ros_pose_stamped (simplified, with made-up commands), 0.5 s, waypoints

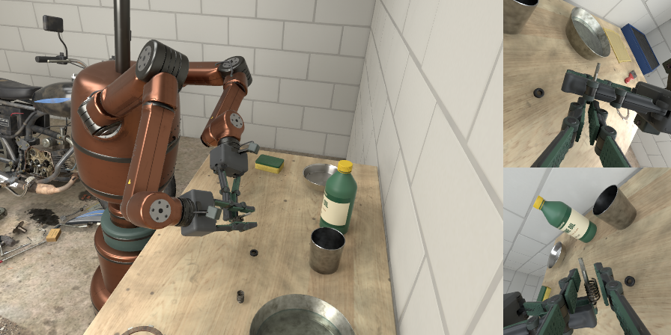R 621 -463 122, 61 65 -44, 33 -72 -61, 29. L 576 -457 121, 26 -80 -54, -62 -57 54, 8. Camera 782 -1191 713, -18 84 -51, 97 23 3
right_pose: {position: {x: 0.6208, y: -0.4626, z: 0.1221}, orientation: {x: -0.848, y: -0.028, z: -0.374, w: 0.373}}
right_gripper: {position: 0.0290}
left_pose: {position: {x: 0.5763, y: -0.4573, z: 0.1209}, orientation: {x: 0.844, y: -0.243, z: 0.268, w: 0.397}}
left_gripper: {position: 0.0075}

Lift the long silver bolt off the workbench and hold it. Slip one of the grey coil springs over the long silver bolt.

right_pose: {position: {x: 0.6065, y: -0.4776, z: 0.1322}, orientation: {x: -0.849, y: -0.028, z: -0.374, w: 0.373}}
right_gripper: {position: 0.0360}
left_gripper: {position: 0.0000}
